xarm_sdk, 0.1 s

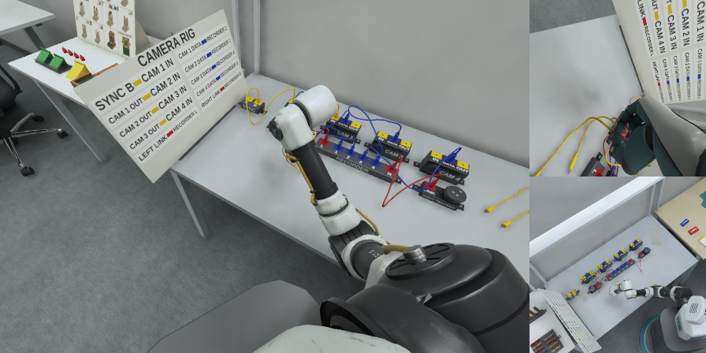R 481 -367 916, 10 -54 -84, 82 52 -24, 0, tips 18 39 107, 20 51 108, 7 45 63, -10 43 56, -22 42 51. Base. Head -29 50. Camera 89 -41 1402, 52 -31 -80, -48 -88 3
arm.set_servo_cartesian([481.0, -367.4, 915.5, -163.9, 29.3, 130.6])
arm.set_gripper_position(0)
arm.move_thumb(17.9, 38.7, 107.1)
arm.move_index(19.5, 51.2, 108.1)
arm.move_middle(6.6, 44.7, 63.0)
arm.move_ring(-10.0, 43.3, 55.6)
arm.move_little(-21.7, 41.7, 50.9)
base.move(0.0, 0.0, 0.0)
head.move(-28.6, 49.7)

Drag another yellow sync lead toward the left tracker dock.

arm.set_servo_cartesian([498.4, -350.5, 875.2, -168.4, 24.2, 131.3])
arm.move_thumb(19.8, 56.7, 94.8)
arm.move_index(22.3, 35.9, 96.6)
arm.move_ring(-10.1, 43.6, 55.4)
arm.move_little(-21.1, 41.2, 51.4)
base.move(0.0, 0.1, 0.0)
